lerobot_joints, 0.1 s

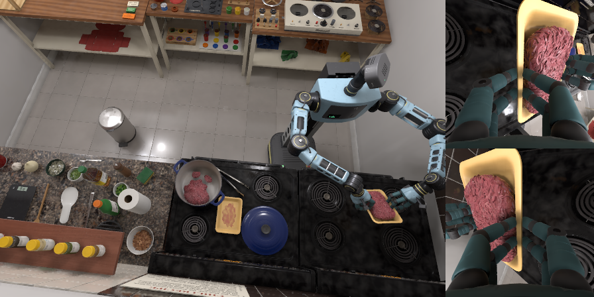R joints 94 19 -89 73 -85 49 -46, 628 56 213, 38 57 -72, 27 -82 -51, 2, tips 19 -10 129, 19 8 130, -19 8 130, -19 -10 130. L joints 95 53 -90 81 -65 56 -77, 627 193 215, 38 -57 -72, -27 -82 51, 2, tips 19 10 130, 19 -8 130, -19 -8 130, -19 10 130. Torso joints 766. Base. Camera 799 -680 1490, -37 0 -93, 1 100 -1
{"right_j1.pos": 94.4, "right_j2.pos": 19.4, "right_j3.pos": -89.4, "right_j4.pos": 73.3, "right_j5.pos": -84.7, "right_j6.pos": 49.4, "right_j7.pos": -46.0, "right_grip.pos": 2, "right_thumb_x.pos": 18.5, "right_thumb_y.pos": -10.4, "right_thumb_z.pos": 129.5, "right_index_x.pos": 18.6, "right_index_y.pos": 7.6, "right_index_z.pos": 130.3, "right_middle_x.pos": -18.6, "right_middle_y.pos": 7.8, "right_middle_z.pos": 130.3, "right_ring_x.pos": -18.6, "right_ring_y.pos": -10.3, "right_ring_z.pos": 130.2, "left_j1.pos": 95.0, "left_j2.pos": 52.9, "left_j3.pos": -90.1, "left_j4.pos": 81.2, "left_j5.pos": -64.9, "left_j6.pos": 56.1, "left_j7.pos": -77.0, "left_grip.pos": 2, "left_thumb_x.pos": 18.5, "left_thumb_y.pos": 10.0, "left_thumb_z.pos": 129.7, "left_index_x.pos": 18.6, "left_index_y.pos": -8.0, "left_index_z.pos": 130.3, "left_middle_x.pos": -18.6, "left_middle_y.pos": -7.9, "left_middle_z.pos": 130.3, "left_ring_x.pos": -18.6, "left_ring_y.pos": 10.2, "left_ring_z.pos": 130.3, "t1.pos": 765.9, "forward.pos": 0.0, "left.pos": 0.0, "turn_left.pos": 0.0}

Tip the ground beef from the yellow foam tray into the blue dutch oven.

{"right_j1.pos": 94.5, "right_j2.pos": 19.5, "right_j3.pos": -89.4, "right_j4.pos": 73.6, "right_j5.pos": -84.8, "right_j6.pos": 49.5, "right_j7.pos": -45.7, "right_grip.pos": 0, "right_thumb_x.pos": 18.6, "right_thumb_y.pos": 7.7, "right_thumb_z.pos": 120.4, "right_index_x.pos": 18.6, "right_index_y.pos": -20.3, "right_index_z.pos": 112.0, "right_middle_x.pos": -18.6, "right_middle_y.pos": -20.4, "right_middle_z.pos": 112.0, "right_ring_x.pos": -18.6, "right_ring_y.pos": 18.7, "right_ring_z.pos": 111.9, "left_j1.pos": 95.1, "left_j2.pos": 53.2, "left_j3.pos": -90.1, "left_j4.pos": 81.5, "left_j5.pos": -65.0, "left_j6.pos": 56.1, "left_j7.pos": -76.8, "left_grip.pos": 0, "left_thumb_x.pos": 18.5, "left_thumb_y.pos": -8.7, "left_thumb_z.pos": 119.5, "left_index_x.pos": 18.6, "left_index_y.pos": 20.3, "left_index_z.pos": 112.0, "left_middle_x.pos": -18.6, "left_middle_y.pos": 20.4, "left_middle_z.pos": 112.0, "left_ring_x.pos": -18.6, "left_ring_y.pos": -19.6, "left_ring_z.pos": 111.8, "t1.pos": 766.0, "forward.pos": -2.7, "left.pos": -9.3, "turn_left.pos": -0.7}
